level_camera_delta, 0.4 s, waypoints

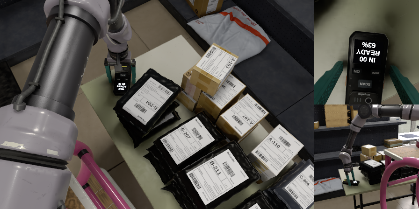R -116 881 542, -1 99 -15, -100 0 2, 80. Camera 901, 2 90 44, 100 -2 0

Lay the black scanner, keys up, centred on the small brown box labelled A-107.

R501503500500500500460
